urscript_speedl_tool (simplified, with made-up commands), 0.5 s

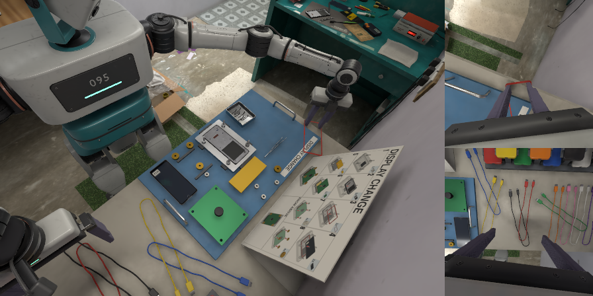R -253 540 49, 0 100 0, -76 0 -65, 128. L 428 719 567, 0 100 0, 98 0 -20, 43. Base. Camera 1598, 7 85 52, 100 -8 0

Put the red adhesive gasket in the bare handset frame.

right: speedl(in_tool([0.000, 0.000, 0.000, 0.00, 0.00, 0.00]), a=5)
right: rq_move(0)
left: speedl(in_tool([-0.014, -0.017, -0.083, -0.01, -0.01, 0.14]), a=5)
left: rq_move(164)
set_base([0.000, 0.000, 0.000])
